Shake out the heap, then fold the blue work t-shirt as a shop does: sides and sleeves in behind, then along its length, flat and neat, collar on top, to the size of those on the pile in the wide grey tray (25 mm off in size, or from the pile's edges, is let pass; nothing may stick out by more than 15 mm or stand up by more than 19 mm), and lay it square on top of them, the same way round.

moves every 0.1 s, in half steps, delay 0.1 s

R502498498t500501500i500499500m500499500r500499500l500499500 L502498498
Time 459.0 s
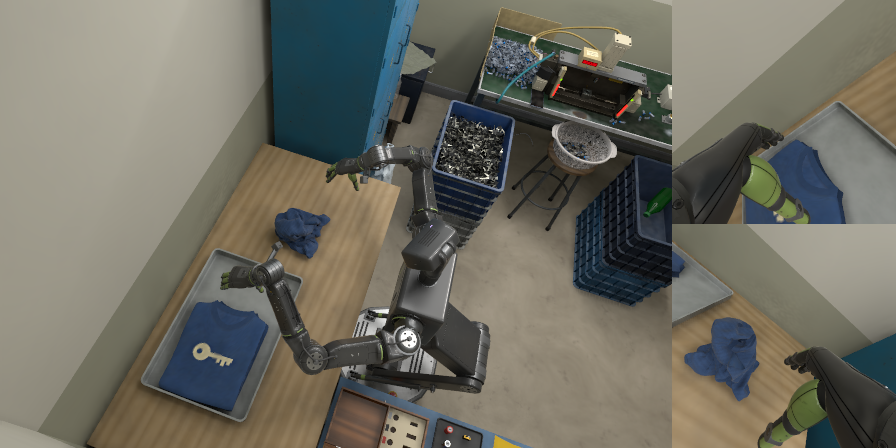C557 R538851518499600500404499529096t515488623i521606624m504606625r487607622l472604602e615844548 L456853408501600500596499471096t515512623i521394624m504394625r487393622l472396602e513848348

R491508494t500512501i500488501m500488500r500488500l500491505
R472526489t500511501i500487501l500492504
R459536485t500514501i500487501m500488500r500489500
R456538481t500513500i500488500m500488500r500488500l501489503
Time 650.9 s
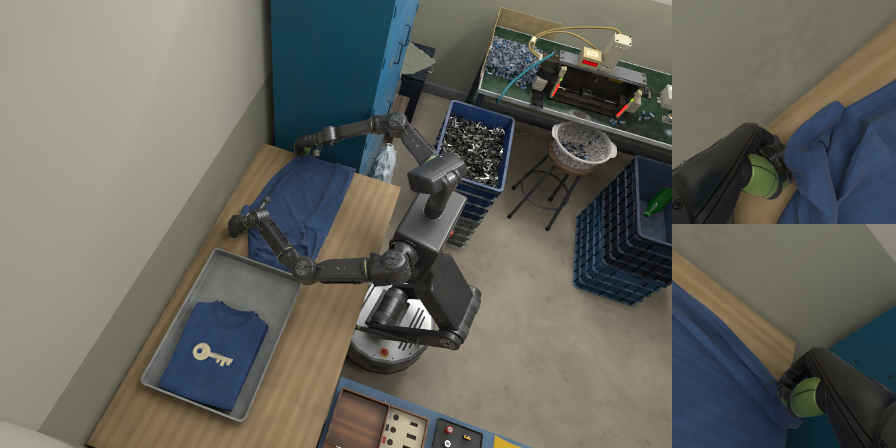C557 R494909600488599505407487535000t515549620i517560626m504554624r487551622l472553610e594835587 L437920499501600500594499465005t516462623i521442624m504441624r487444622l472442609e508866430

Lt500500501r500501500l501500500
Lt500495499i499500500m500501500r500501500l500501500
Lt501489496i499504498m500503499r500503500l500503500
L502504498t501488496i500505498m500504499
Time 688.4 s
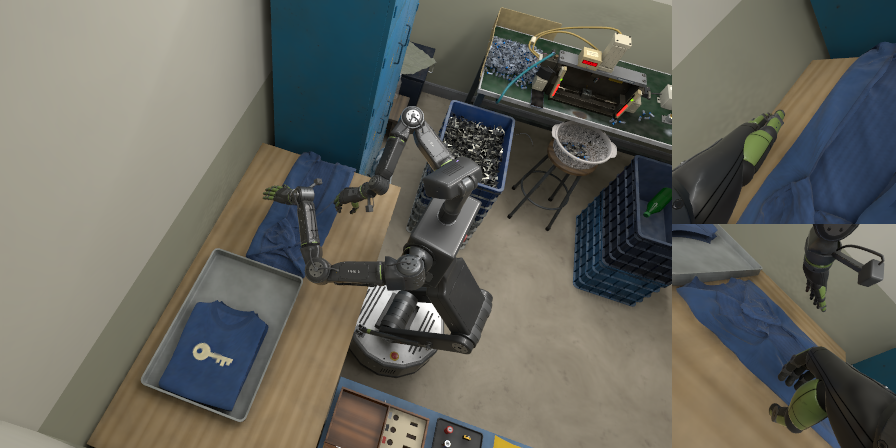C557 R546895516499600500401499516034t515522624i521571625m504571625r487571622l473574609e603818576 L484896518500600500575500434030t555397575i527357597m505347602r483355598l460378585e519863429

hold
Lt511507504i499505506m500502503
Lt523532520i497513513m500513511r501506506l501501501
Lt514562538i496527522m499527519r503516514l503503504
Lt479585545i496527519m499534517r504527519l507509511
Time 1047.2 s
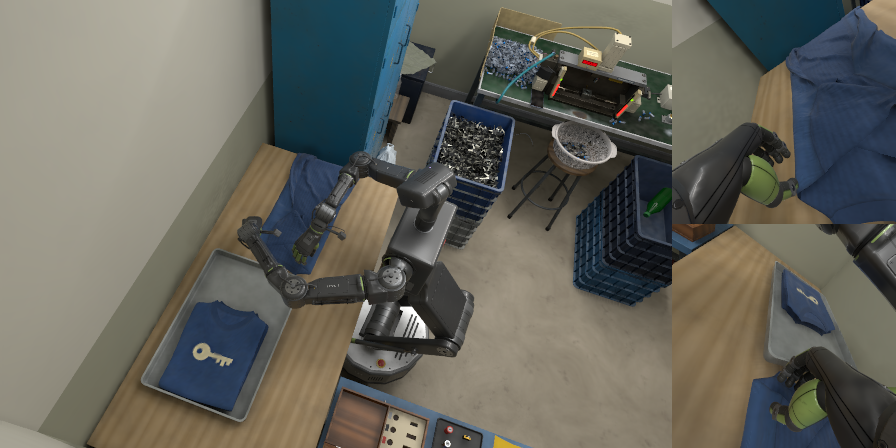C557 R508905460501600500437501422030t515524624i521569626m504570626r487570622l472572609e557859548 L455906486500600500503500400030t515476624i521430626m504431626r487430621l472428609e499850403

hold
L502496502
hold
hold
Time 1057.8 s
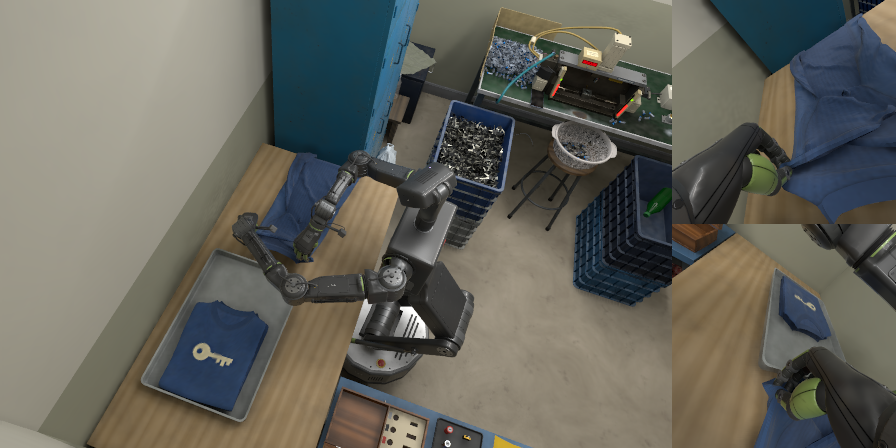C557 R508896461500600501437501422000t515544622i524556625m504558625r487552622l472553609e555855547 L453896484500600499502499400000t514457623i516441626m504443625r487450622l472448609e498847402

R499498494500500500500 B510537500
B512546500
B512548500
B511546500
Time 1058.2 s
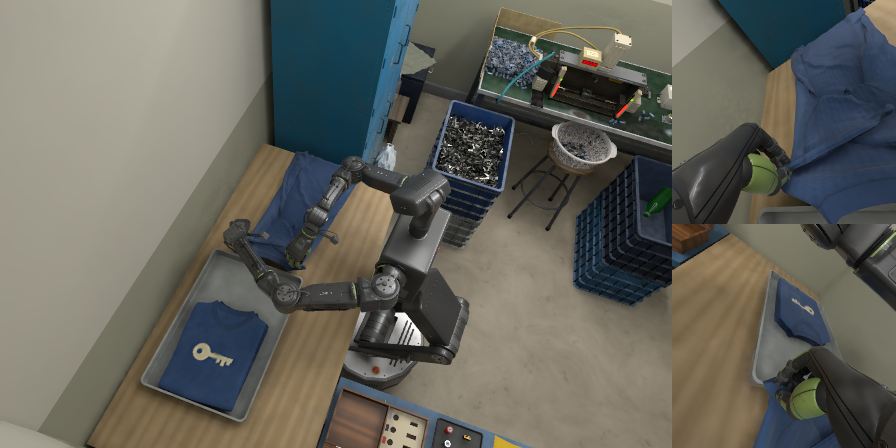C557 R497896447500600501437501422000t515544622i524556625m504558625r487552622l472553609e543855532 L442897471500600499502499400000t514457623i516442626m504443625r487450622l472448609e486848388

B509536500
B506523500
R508496511
hold
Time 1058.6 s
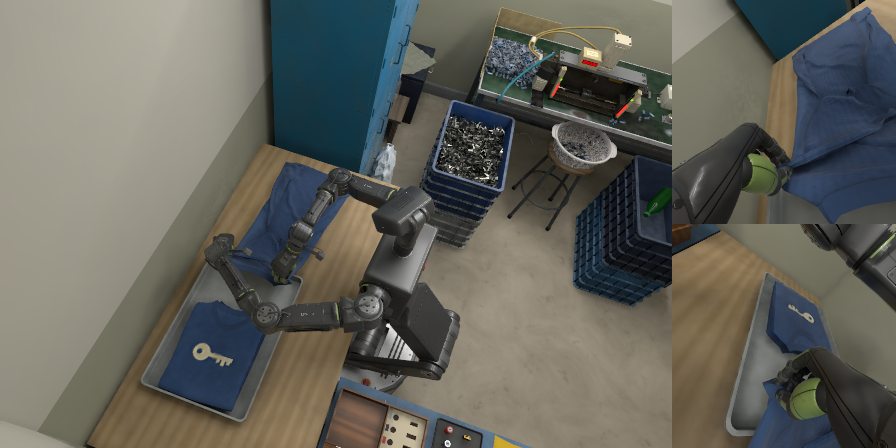C557 R488896436500600501437501422000t515544622i524556625m504558625r487552622l472553609e537855524 L433896459500600499502499400000t514457623i516442626m504443625r487450622l472448609e479847379

hold
hold
hold
hold
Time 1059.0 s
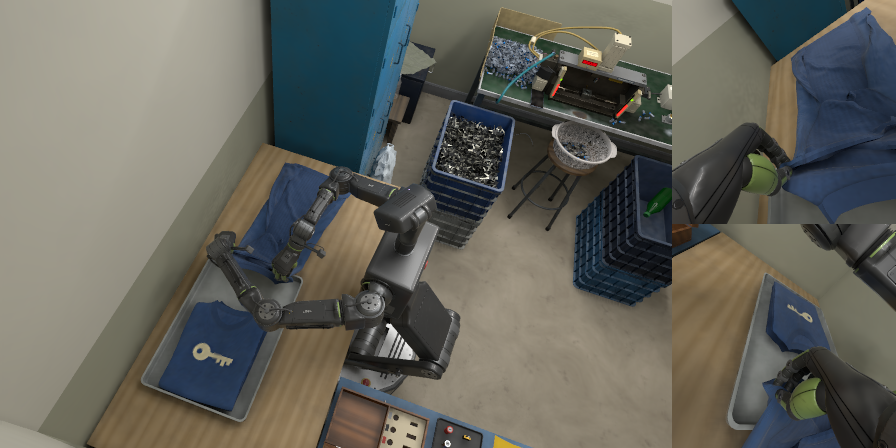C557 R489896437500600500437500422000t515544622i524556625m504558625r487552622l472553609e537855524 L434896461500600499502499400000t514457623i516442626m504443625r487450622l472448609e479847379

hold
hold
hold
hold
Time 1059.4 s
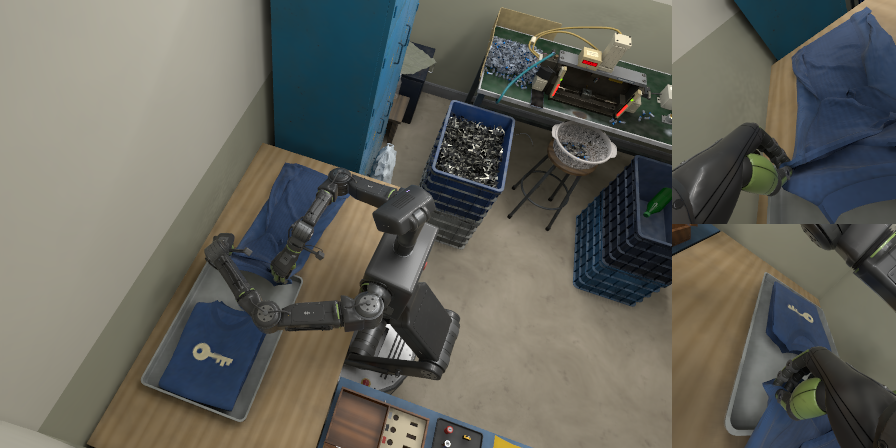C557 R489896437500600501437501422000t515544622i524556625m504558625r487552622l472553609e537855524 L434896460500600499502499400000t514457623i516442626m504443625r487450622l472448609e479847379

hold
hold
R496506491 L496506487
R493516481 L491514475
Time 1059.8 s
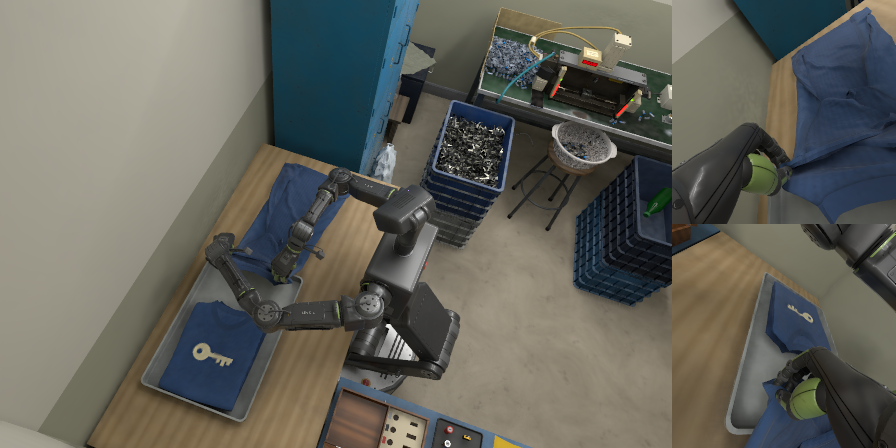C557 R489896437500600501437501422000t515544622i524556625m504558625r487552622l472553609e537855524 L434896460500600499502499400000t514457623i516442626m504443625r487450622l472448609e479847379

R490520475 L488520470
R488518476 L486518470502500500500
R490518475498500502500 L486518470
R490518477 L489518474
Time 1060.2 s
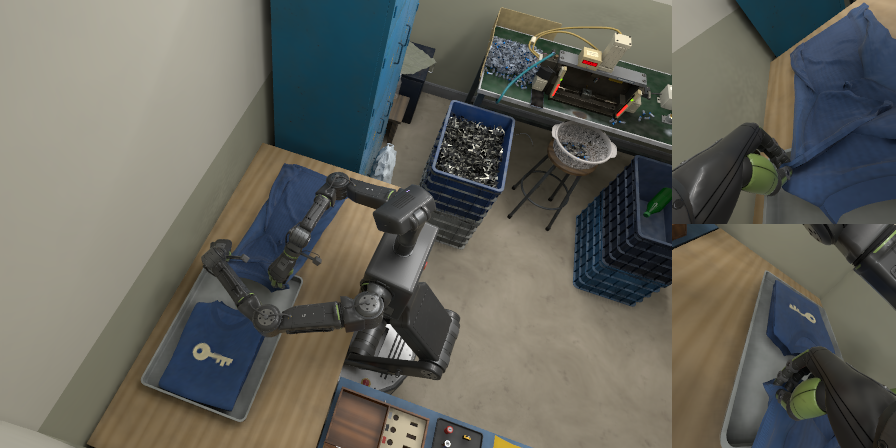C557 R486901431500600501437501422000t515544622i524556625m504558625r487552622l472553609e534858518 L430901454500600500502500400000t514457623i516441626m504443625r487450622l472448609e480851375

R493522485 L493520481
R496524491 L496522487
R499524492 L498524490
R498524490 L498526490
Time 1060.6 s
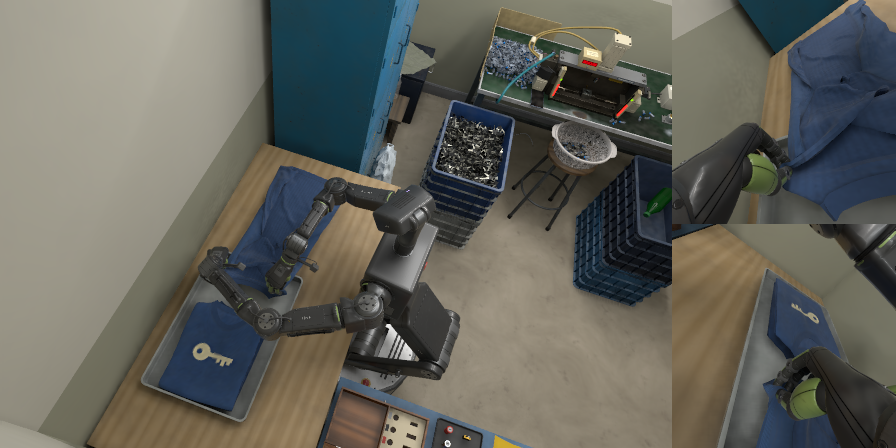C557 R484906428500600500437500422000t514544622i524555625m504558625r487552622l472553609e534861515 L428906450500600500502500400000t514457623i516441626m504443625r487450622l472448609e481853374

R499526492 L498526490
R499524492 L498526490
R498524490 L498526490
R499522492 L497522492
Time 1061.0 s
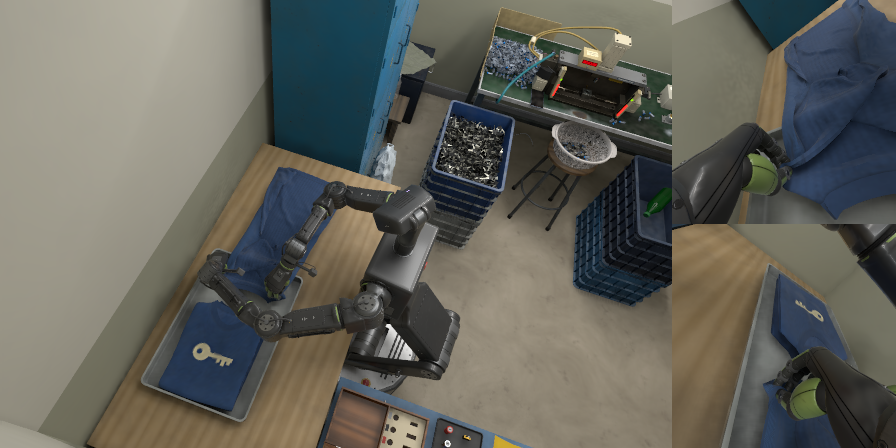C557 R483912426500600500437500422000t514544622i524555625m504558625r487552622l472553609e534865512 L428912447500600500502500400000t514457623i516442626m504443625r487450622l472448609e481857374

R501514496 L499514496
hold
hold
hold
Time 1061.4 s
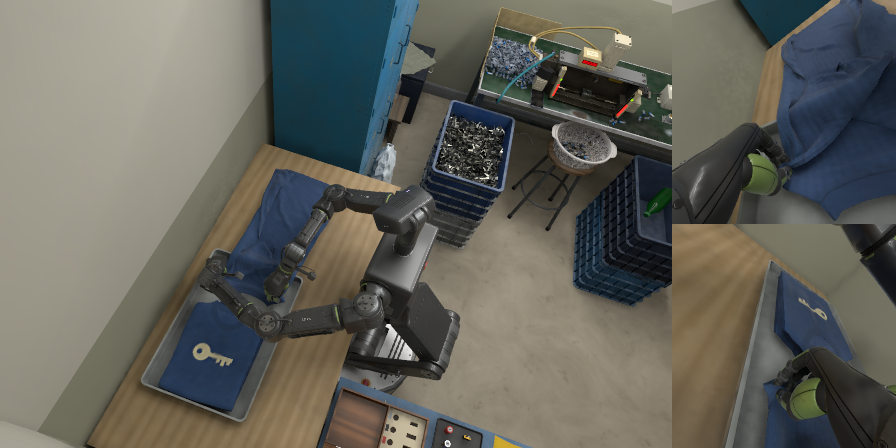C557 R483915425500600500437500422000t514544622i524555625m504558625r487552622l472553609e534866511 L427915446500600500502500400000t514457623i516442626m504443625r487450622l472448609e481858375

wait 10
R502502502 L504500499
R502506502i496484493 L504504499t505473486
Rt503515493i496491496m500495497r500504500l499505501 L502504500t504483492i504515494m501504497r500495501l499495501
R502500500t501494500i497504499m500506499r500511500l498512501 Lt502504500i505499499m500493500r500490500l499486501
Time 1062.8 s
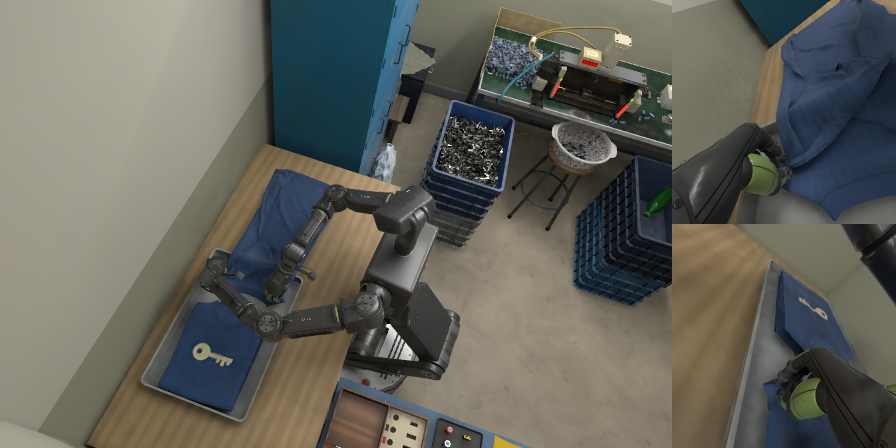C557 R482916425500600500437500422000t514544622i525555625m504558625r487552622l472553609e534866511 L427916446500600500502500400000t514457623i516442626m504443625r487450622l472448609e481858375

Rt501480503i497514501m500512500r500515500l500516500 Lt501519502i503488500m500488500r500478501l500482500
Rt502477503i498516501m500513501r501511500 Lt500522502i501487500m500487500r500483500l501485499
Rt501481502i499513501m500509501r500510500l501507499 Lt499519501i500487500l501491499
Rt500492500i500505500m500503500l501506499 Lt500507500i500496500m500496500r500497499l501495499
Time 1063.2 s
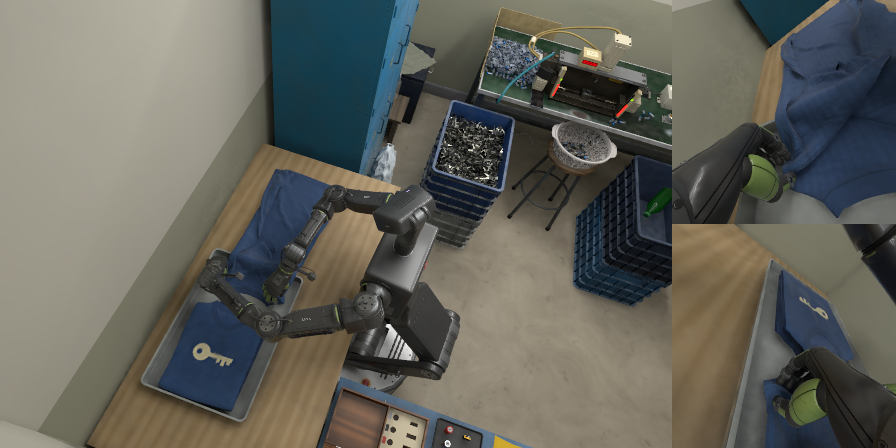C557 R482916425500600500437500422029t515526624i521570626m504570625r488566622l472569610e534866511 L427916446500600500502500400029t515475624i521430626m504430625r487430622l472429610e481858375

Rt500498500 Lt500501500l500498500
Ri500499500r500502500 Ll500499500
Rl500501500
hold
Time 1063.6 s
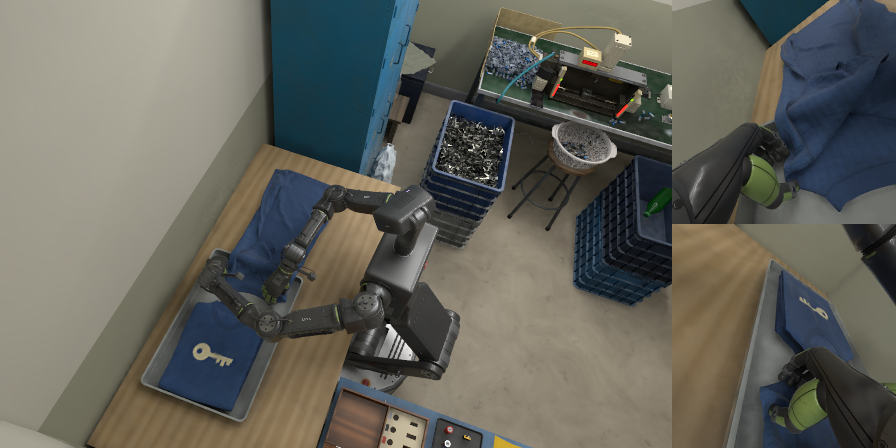C557 R482916425500600500437500422035t515522624i521571626m504571625r487572622l473574609e534866511 L427916446500600500502500400035t515478624i521428626m504428625r487428622l472426609e481858375

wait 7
R502496502 L504494501
R502484502 L504484501
R502472502 L502474500e498486498
R504468499 L502468500e497480496
R502468500 L504466499
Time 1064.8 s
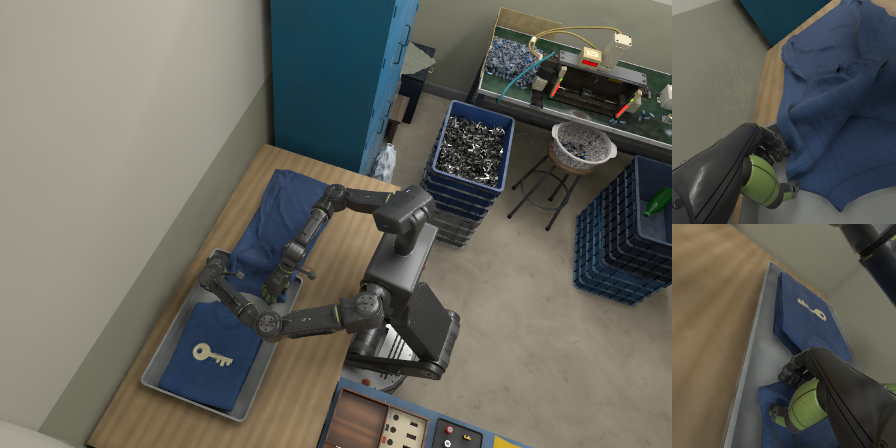C557 R482912425499600500437500422035t515522624i521571626m504571625r487572622l473574609e533864512 L427913446500600500502500400035t515478624i521428626m504428625r487428622l472426609e481855374

R502468500 L504466501
R502470502 L502470502
R504480501 L502480502
Re496488499
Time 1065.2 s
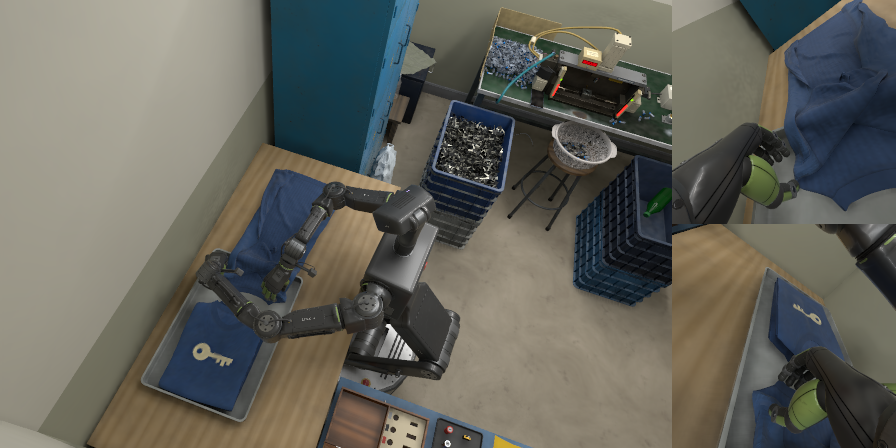C557 R482906425499600500437500422035t515522624i521571626m504571625r487572622l473574609e533862512 L427907446500600500502500400035t515478624i521428626m504428625r487428622l472426609e481853373

hold
hold
R503474506500504500500t500505500i500496500m500496500r500496500l500496500 L505472503500492500500t500496500i500504500m500504500r500504500l500504500
R504448509500508500500t500508499i500495499m500498499 L505446507500486502500t500492499i500505499m500502500
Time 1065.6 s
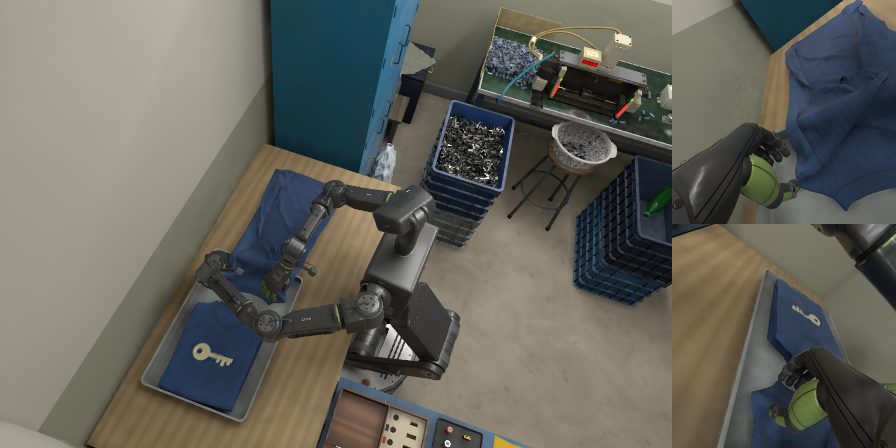C557 R483906425500600500437500422035t515522624i521571626m504571625r487572622l473574609e532860512 L427906446500600500503500400035t515478624i521428626m504428625r487428622l472426609e481852372

R506436509500510500500t500504500i500497500m500497500 L506432509500482502500t500496500i500504500m500504500
R508442513500512498500t500509498i500495499m500497499 L508438511500480500500t500491498i500506499m500503499
R513460528500516498500t500498500i500501500m500501500 L509460517500476500500t500502500i501500500m500501500
R520482543500518500500t500507498i500496499m500499499 L510482523500474500500t500502500i500499500e499482496
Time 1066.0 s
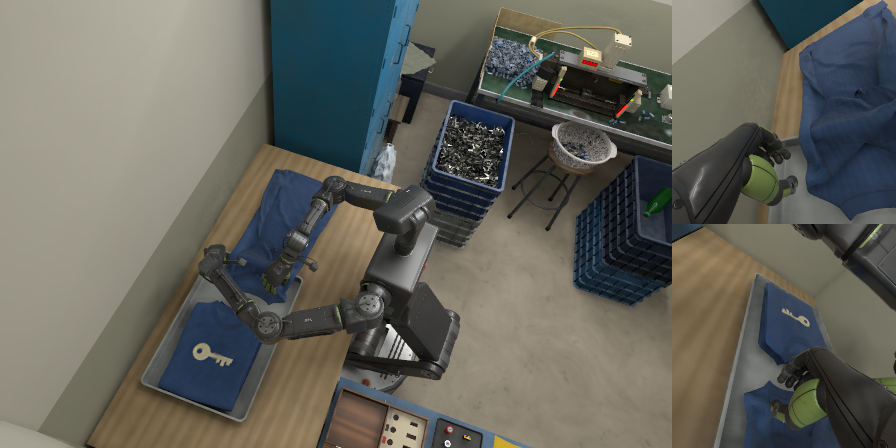C557 R483893427500600500430500428021t515530623i521566625m504567625r487568622l472570609e532854516 L428893448500600500517500401021t515470623i521435625m504433625r487432622l472430609e480846369

R525492550500518500500t499496502i500502501m500500501 L511492528500472500500
R528494552500518500500t500497501 L511492528500470500500t500502501
R527494550500518500500 L513494528502470500500
R525494550500518500500t500498500 L513492526502470500500
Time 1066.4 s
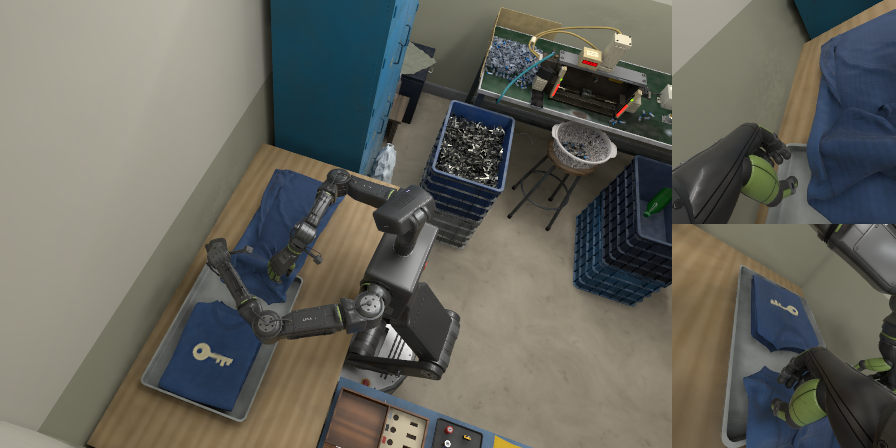C557 R488892438500600500421500439025t515528624i521567626m504567625r487568622l472570609e537854525 L429892454500600500538500407026t515474624i521433625m504432625r487432622l472430609e480843369

R525494550500518500500e525490538 L511492526500470500500
R525494550500518500500e527492538 L511492526500470500500
R525494550502518500500 L511494526500470500500
R525494546500516498500 L510494525500472500500
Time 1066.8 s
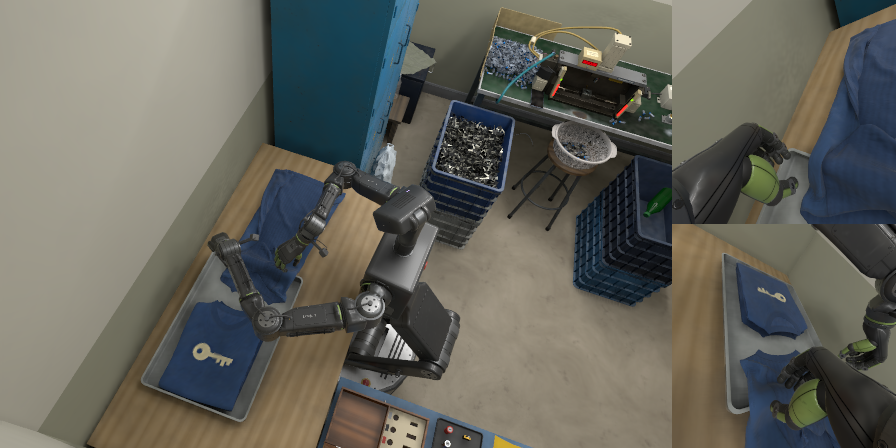C557 R493891449500600500413499450026t515527624i521567626m504567625r487568622l472570609e543853534 L431891460500600500558500418026t515474625i521433625m504432625r487432622l472430609e480840372

R515496530500510500500 L509494517500484500500
L505496505500494502500
R502498500
L502498498500500500500
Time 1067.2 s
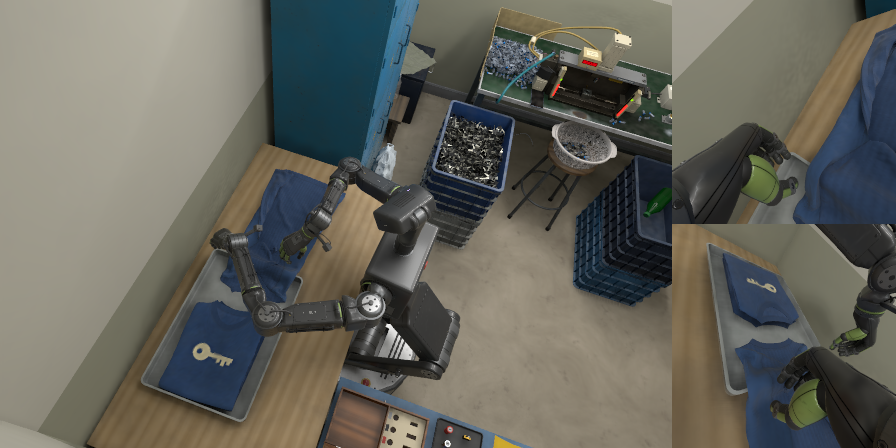C557 R495891454500600500410499456026t515527624i521567626m504567625r487568622l472570609e546853537 L432890462499600500566501425026t515474625i521433625m504432625r487432622l472430609e479840374

hold
hold
hold
hold
B500499497
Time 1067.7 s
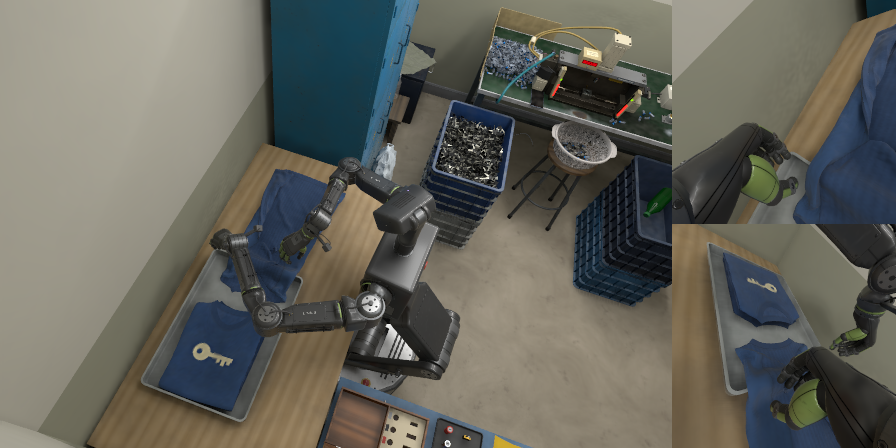C557 R495891454500600500410500455026t515527624i521567626m504567625r487568622l472570609e545853537 L432890462500600500566500425026t515474625i521433625m504432625r487432622l472430609e479840374

B502494486
B504488471
L503498508 B505482457
B506476446
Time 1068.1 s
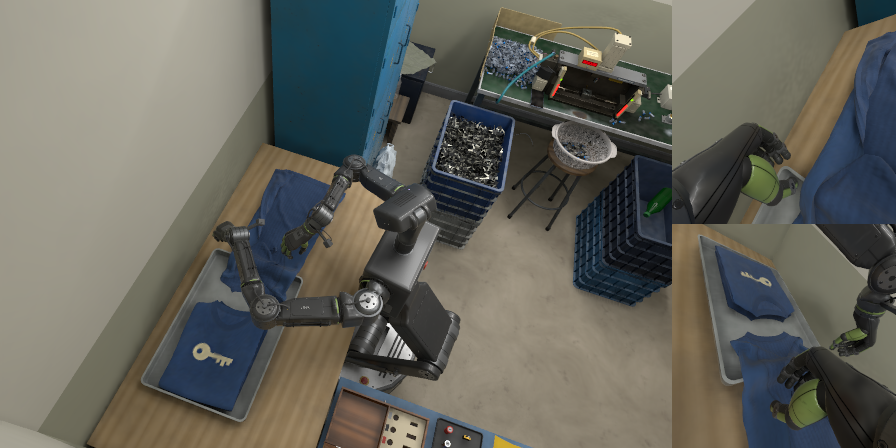C557 R498891466500600500407500463026t515527624i521567626m504567625r487568622l472570609e555853545 L436891479500600501560501420026t515474625i521433625m504432625r487432622l472430609e476840388

B506472436
B507470430
R504498497500500500500 B507469428
B507469428
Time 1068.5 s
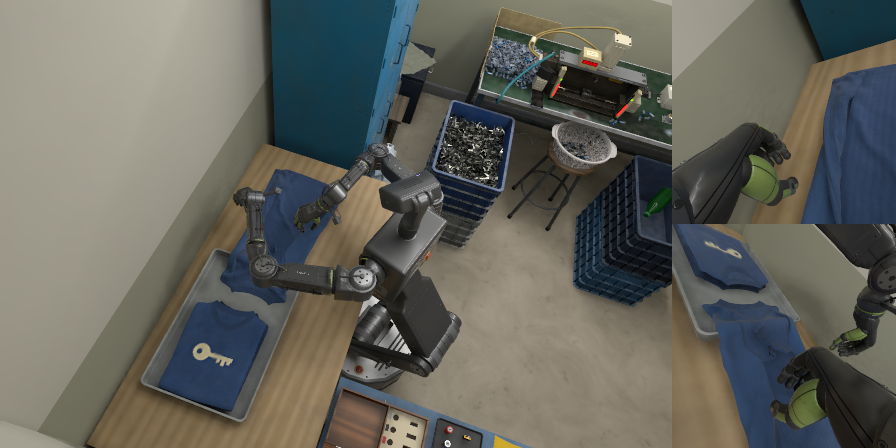C557 R511891497500600500402500482026t515527624i521567626m504567625r487568622l472570609e582853562 L452890523500600500542500409026t515474625i521433625m504432625r487432622l472430609e473840424

B506472433
B506475440
B505479450
B504484462
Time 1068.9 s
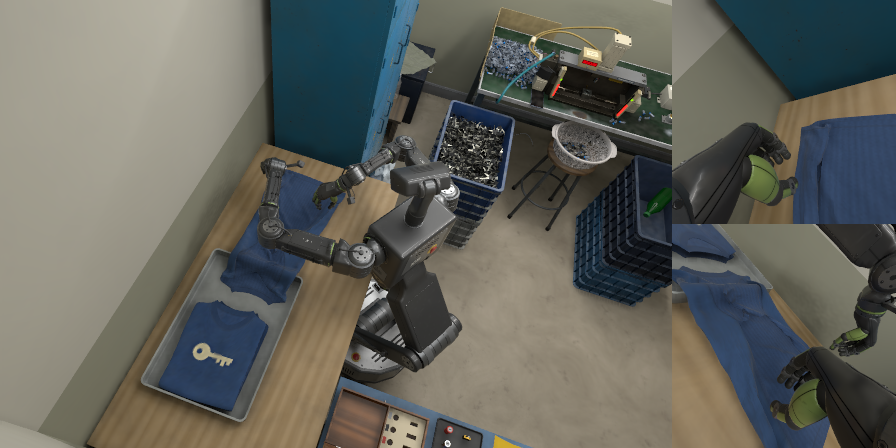C557 R527891522500600500400500501026t515527624i521567626m504567625r487568622l472570609e609853572 L475890558500600500525500403026t515474625i521433625m504432625r487432622l472430609e476840457

B503490477
hold
hold
hold
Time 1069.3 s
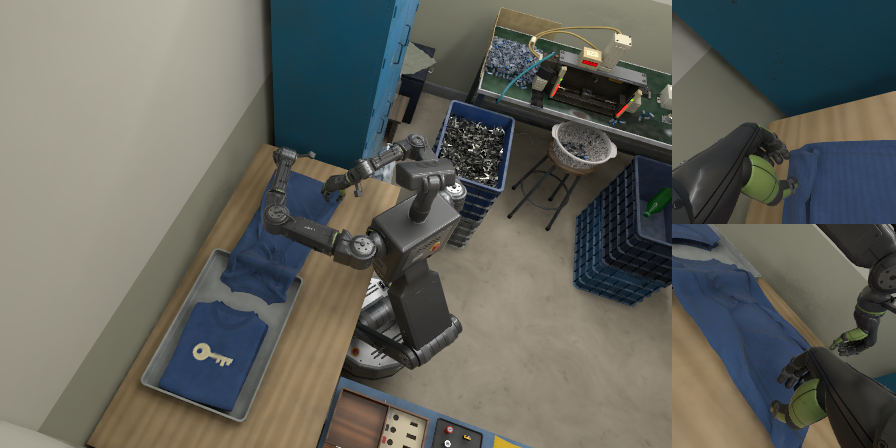C557 R531891527500600500400500505026t515527624i521567626m504567625r487568622l472570609e615853574 L480890565500600500521500402026t515474625i521433625m504432625r487432622l472430609e478840464

hold
hold
hold
hold
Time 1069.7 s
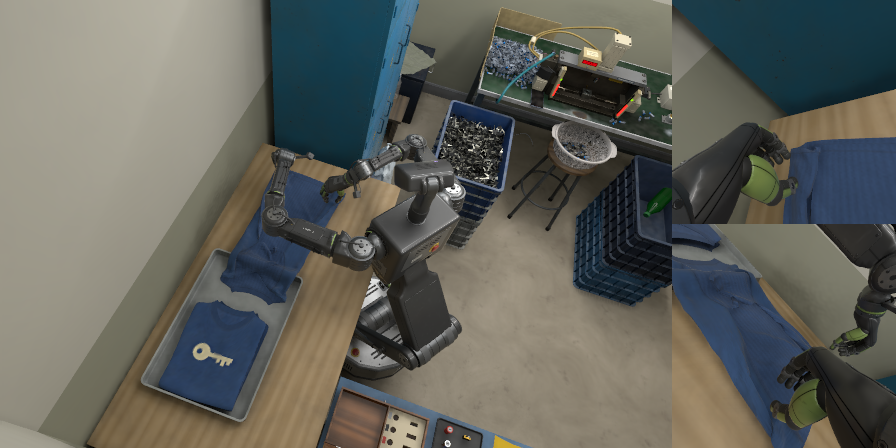C557 R531891527500600500400500505026t515527624i521567626m504567625r487568622l472570609e615853574 L480891564500600500521500402026t515474625i521433625m504432625r487432622l472430609e478840464

hold
hold
R511500506500504500500 L505502507500486500500
R523504516500508500500 L509506515500472500500
R528506521500510500500 L513508518500466500500
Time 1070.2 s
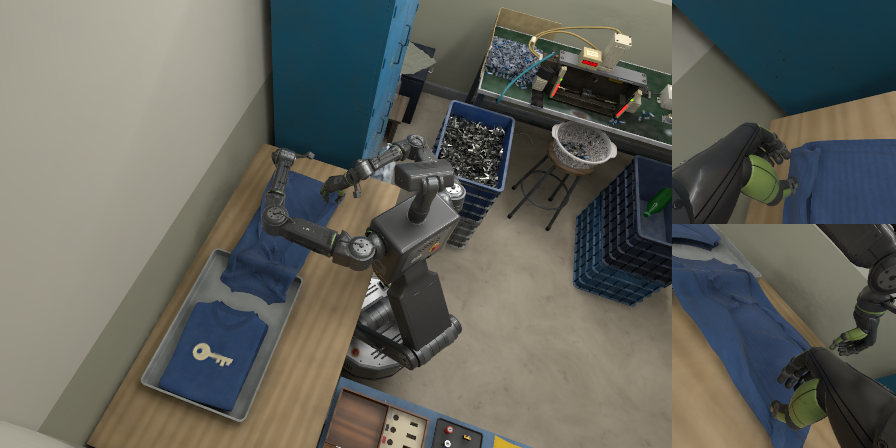C557 R532891528500600500400500507026t515527624i521567626m504567625r487568622l472570609e617854575 L480891566500600500527500404026t515474625i521433625m504432625r487432622l472430609e479840467

R528506519500510500500 L513508518500464500500
R526504518500508500500 L511508516500466500500
R525504516500508500500 L509510517500466500500
R523506516500510500500 L509510517500466500500
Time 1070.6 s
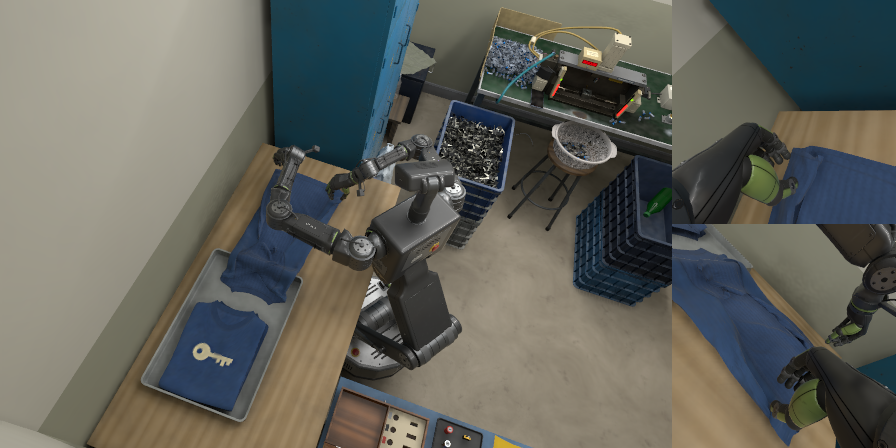C557 R538893532500600500401500514026t515527624i521567626m504567625r487568622l472570609e623855576 L482893570500600500551500414026t515474625i521433625m504432625r487432622l472430609e482840473

R526506518500510500500 L511510516500466500500
R526504520500510500500 L511508516500466502500
R526504518500508500500 L511508516500466502500e527496540
R526506518500508500500 L511510516500466500500
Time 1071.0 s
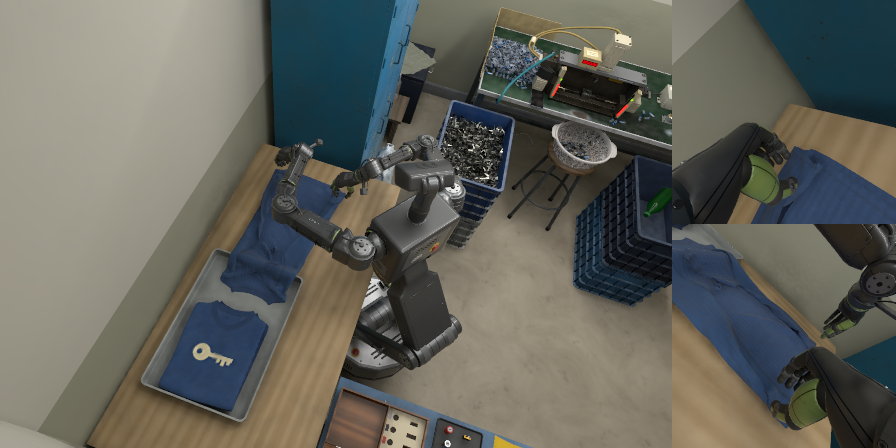C557 R543894537500600500402500521026t515527624i521567626m504567625r487568622l472570609e630856577 L484896574500600500572500430026t515474625i521433625m504432625r487432622l472430609e487841481

R526506518500510500500 L509508517500466500500
R524504518502510500500e525494502 L509508517500466500500
R524504518502510500500 L509508515500466500500
R523504516500508500500 L511510514500466500500
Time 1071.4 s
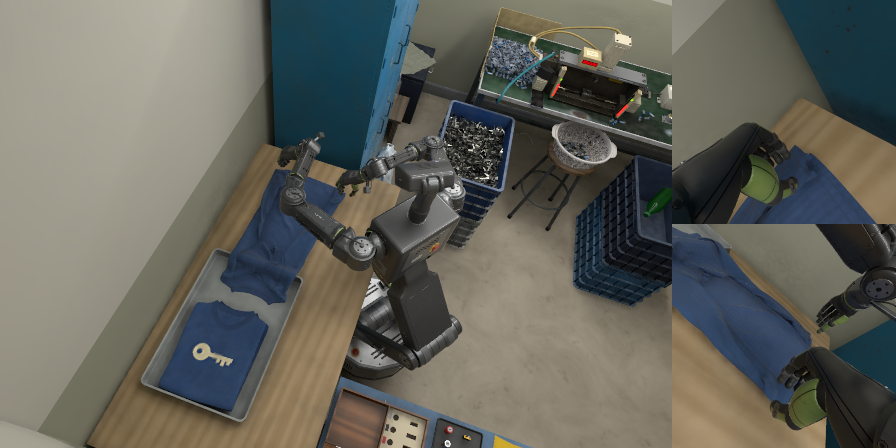C557 R548896541500600500404500528026t515527624i521567626m504567625r487568622l472570609e636856578 L486898578500600500587500451026t515474625i521433625m504432625r487432622l472430609e495841490

R523506514500508500500 L509510515500470500500
R514502510 L506504509500482500500
hold
L499498496500498500500
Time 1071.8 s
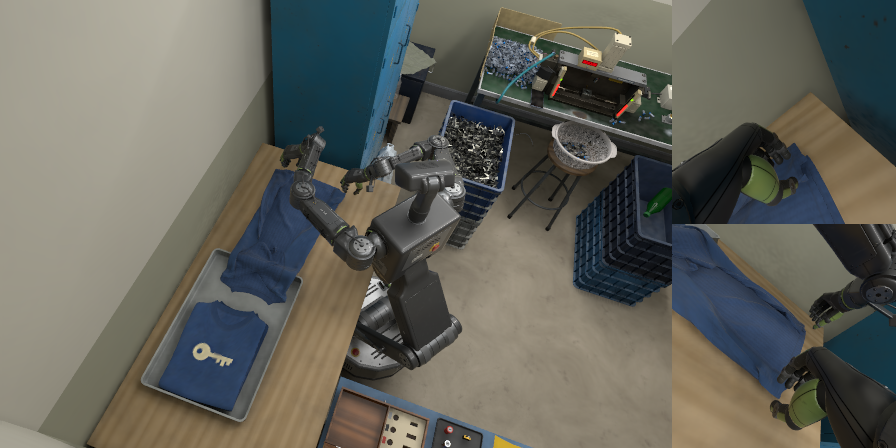C557 R552897544499600500405499532026t515527624i521567626m504567625r487568622l472570609e640856578 L487900581500600500595500467026t515474625i521433625m504432625r487432622l472430609e500843496

hold
hold
hold
hold
R499498496
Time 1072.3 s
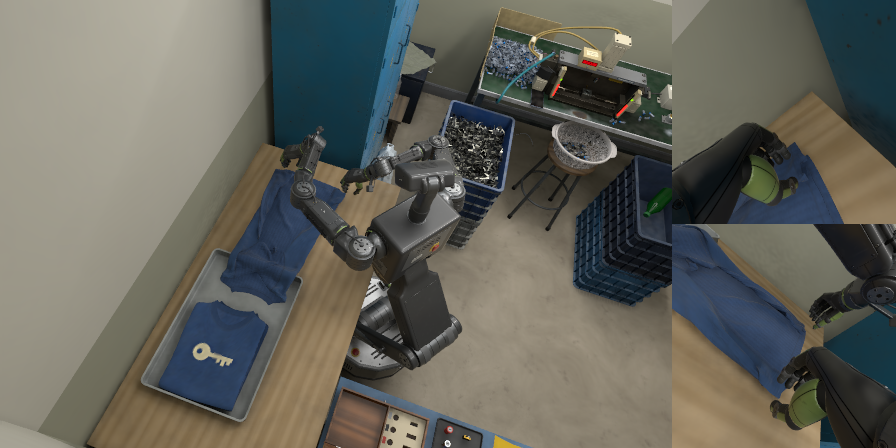C557 R551897544500600500405500532026t515527624i521567626m504567625r487568622l472570609e640856578 L487900580500600500595500468026t515474625i521433625m504432625r487432622l472430609e500843496

L499498496
R499498496
hold
hold
hold
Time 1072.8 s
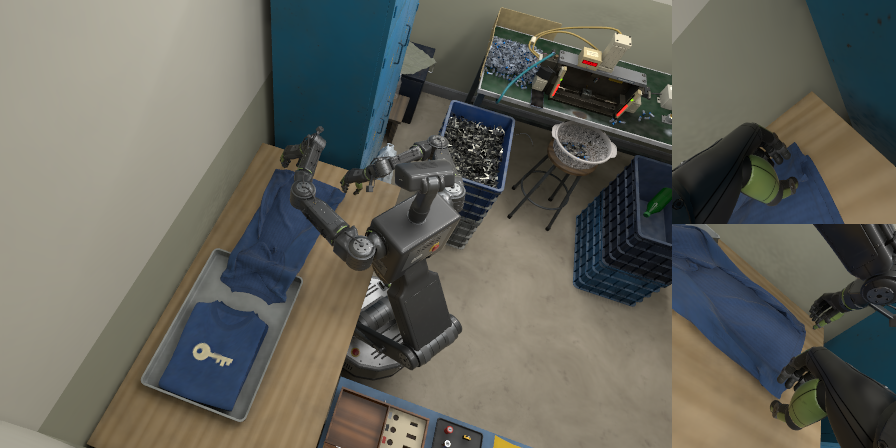C557 R551897544500600500405500532026t515527624i521567626m504567625r487568622l472570609e639856578 L487900580500600500595500468026t515474625i521433625m504432625r487432622l472430609e500843496

R469518522 L467504500t500496499i500501500m500501500r500503500l500503500
R441536545 L434510504t501489497i500505499m500503499
R429546555500502498500 L418516505t500495499i500502500m500501500
R432542553 L423516504t501490498i500505499m500503499
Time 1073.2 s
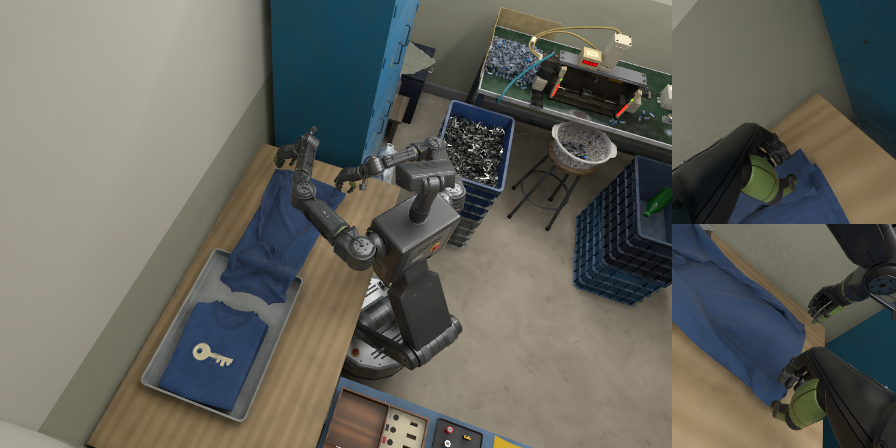C557 R541903552501600500405501533026t515527624i521567626m504567625r487568622l472570609e634859577 L476903581500600499595500468016t516467623i521436625m504434625r487435621l472433609e501845496

R459524532 L455508500t499505501i500498500m500499500
R487506508 L487498498t500498500i500503500m500502500
Lt499506502i500498501m500501501
hold
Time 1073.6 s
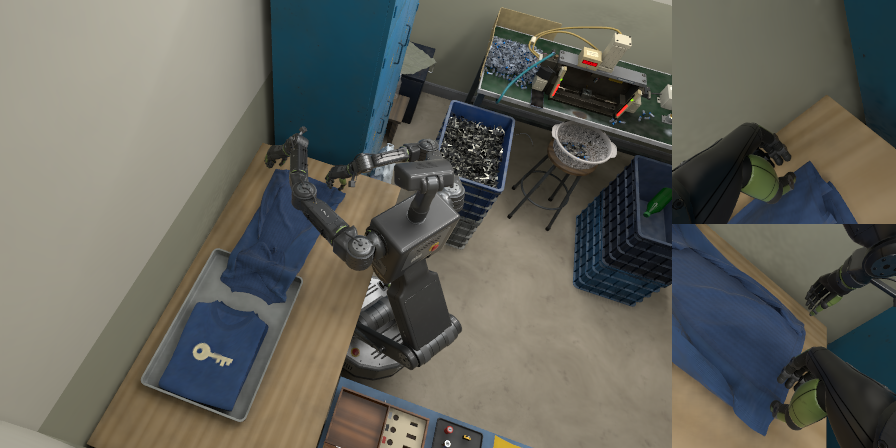C557 R536907555501600500406501533026t515527624i521567626m504567625r487568622l472570609e631861576 L470904582500600500595500468016t515467623i521437625m504435625r487435621l472433609e502846497

R500500502500500500500
R497514505499500496500
R495528505496500491500e486500499
R495534505496500489500
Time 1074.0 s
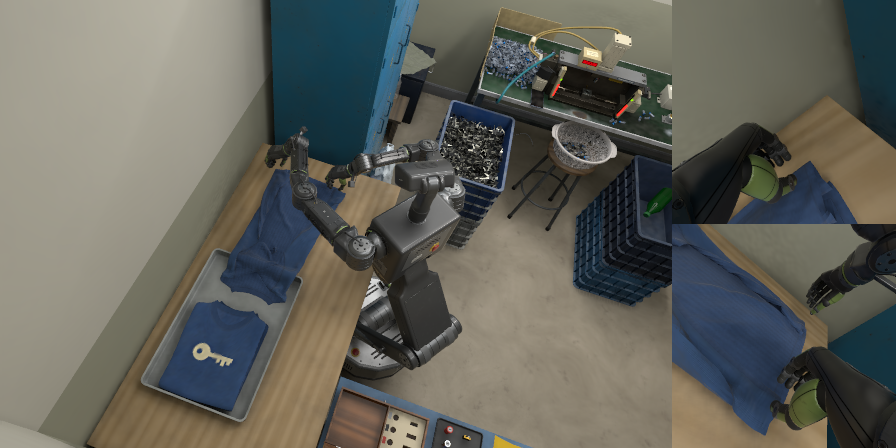C557 R535910556504600498406504533026t515527624i521567626m504567625r487568622l472570609e629861576 L470904582500600500595500468020t515470625i521436626m504436626r487435621l472433609e502846497

R495532507496500489500
R498522502
R500512500
R500506498
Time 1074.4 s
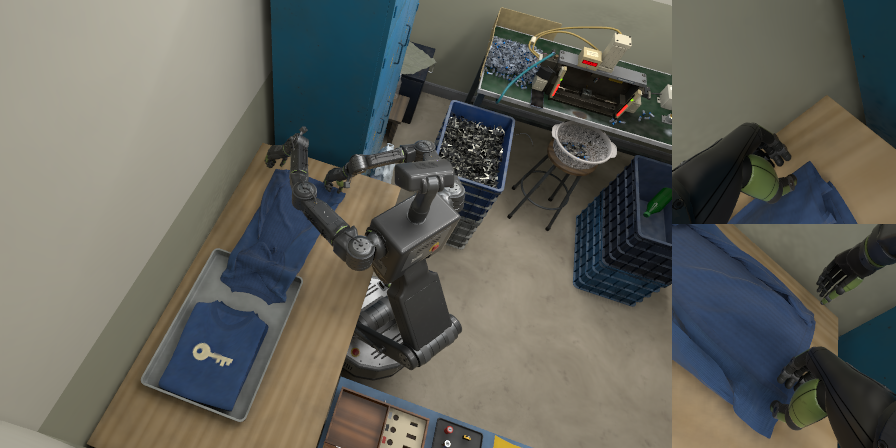C557 R535915557509600496406510533026t515527624i521567626m504567625r487568622l472570609e627862575 L470904582500600500595500468020t515470625i521436626m504436626r487435621l472433609e502846497

R502506498
R502506498
R502506498
R500504498
